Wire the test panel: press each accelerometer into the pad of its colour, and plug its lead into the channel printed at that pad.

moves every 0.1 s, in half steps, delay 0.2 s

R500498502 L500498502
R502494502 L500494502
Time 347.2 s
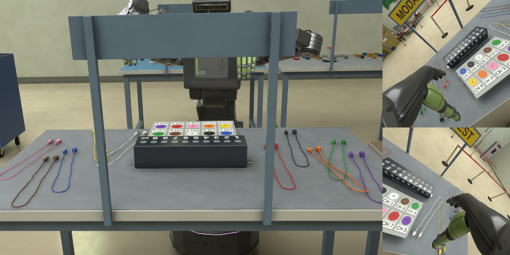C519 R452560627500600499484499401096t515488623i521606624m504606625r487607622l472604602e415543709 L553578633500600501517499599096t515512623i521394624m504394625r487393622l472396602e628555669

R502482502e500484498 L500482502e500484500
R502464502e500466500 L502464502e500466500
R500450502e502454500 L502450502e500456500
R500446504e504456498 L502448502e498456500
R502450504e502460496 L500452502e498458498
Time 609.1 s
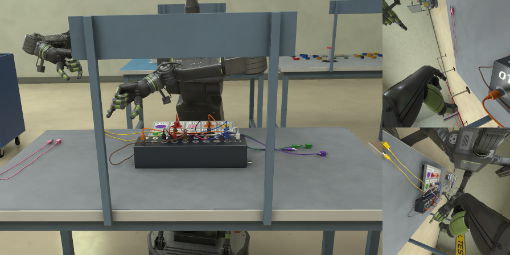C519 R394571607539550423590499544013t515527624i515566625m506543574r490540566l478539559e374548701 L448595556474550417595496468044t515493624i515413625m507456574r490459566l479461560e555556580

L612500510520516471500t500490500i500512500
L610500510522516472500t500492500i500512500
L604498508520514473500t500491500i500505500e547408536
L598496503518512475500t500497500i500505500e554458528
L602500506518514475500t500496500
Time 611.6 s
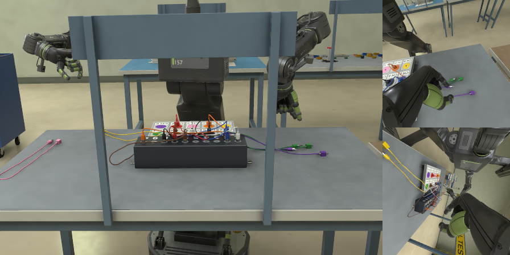C519 R394571607539550423590499544013t515527624i515566625m506543574r490540566l478539559e374548701 L593604569547588494513486402011t515472624i516435625m507456574r490460566l479461560e612532602

L542584505518516475500
L528570504511510483500
L514550503505504492500e487544487
L506528502500502498500e500532498
hold
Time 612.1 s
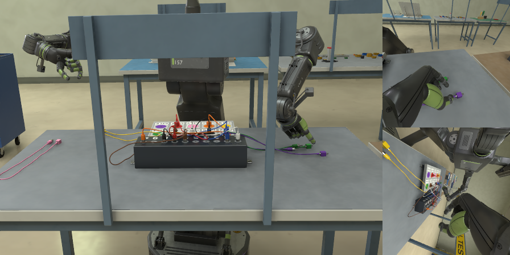C519 R394571606539550423590499544013t515527624i515566625m506543574r490540566l478539559e374548701 L605625570564577500500500400011t515472624i516435625m507456574r490460566l479461560e604544594

hold
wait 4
L500500502
hold
L500498502
hold
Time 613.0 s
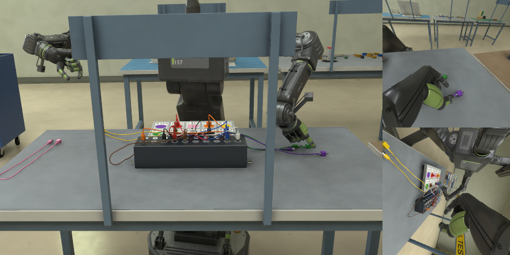C519 R394571607539550423590499544013t515527624i515566625m506543574r490540566l478539559e374548701 L605627570564577500499500400011t515472624i516435625m507456574r490460566l479461560e604548594

hold
L520510502
L538522499
L544530497
L538532497
L522530500
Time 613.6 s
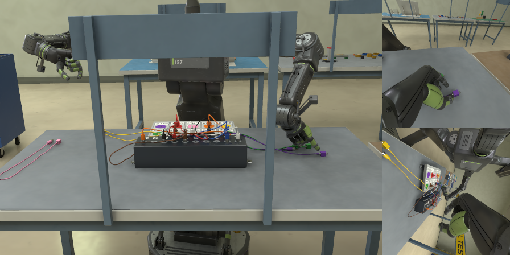C519 R394571607539550423590499544013t515527624i515566625m506543574r490540566l478539559e374548701 L610630570564577500499500400011t515472624i516435625m507456574r490460566l479461560e605549594

L508522503e500524500
L500510502
hold
Lt499499500i499499500
hold
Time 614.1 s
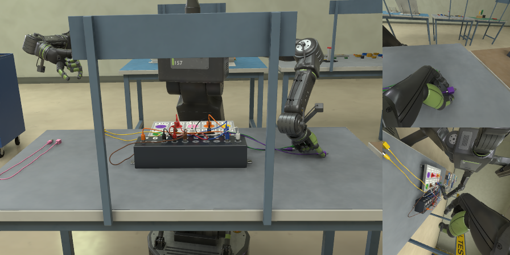C519 R394571607539550423590499544013t515527624i515566625m506543574r490540566l478539559e374549701 L614636570564577500499500400011t516472624i516435625m507456574r490460566l479461560e605554595

Lt499495500i500504500
L502500502
Lt499495500i500505500
L502500500t499495500i500506500
Lt499495500i500505500
Lt499495500i501506500
